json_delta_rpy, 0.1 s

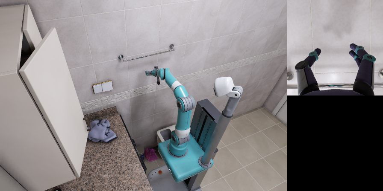R 59 -481 1311, 0 -87 -49, 100 0 -1, 68, tips 0 -42 122, 10 41 123, -10 41 123. Camera 585 581 2155, -29 -67 -68, -92 39 0

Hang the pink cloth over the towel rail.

{"arm": {"position": {"x": -0.6, "y": 1.4, "z": -12.2}, "rotation": {"roll": 1.1, "pitch": 0.1, "yaw": 0.0}, "grip": 0.57, "thumb": {"thumb_x": 0.0, "thumb_y": 6.9, "thumb_z": 0.0}, "index": {"index_x": 0.0, "index_y": -7.9, "index_z": -0.1}, "middle": {"middle_x": 0.0, "middle_y": -8.3, "middle_z": 0.0}}}
